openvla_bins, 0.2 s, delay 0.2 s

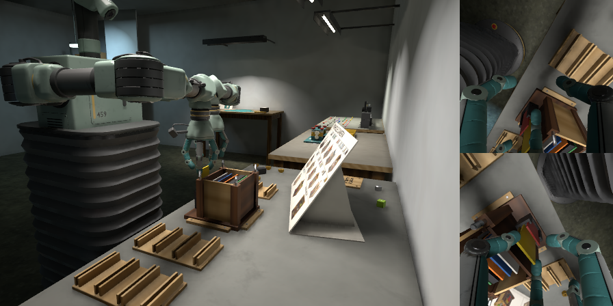R -95 43 920, -3 97 22, -7 -23 97, 48, tips 0 -36 147, 22 12 144, -30 18 147. L -68 7 1069, -1 98 22, 82 -11 56, 68, tips 0 42 146, 36 -21 147, -36 -21 147. Base. Camera 387, 1 -98 -22

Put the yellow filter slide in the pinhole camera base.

128 140 131 128 129 128 58 128 128 128 128 128 128 128 128 128 128 128 128 128 128 128 123 128 128 128 128 128 128 128 128 128 128 128 128
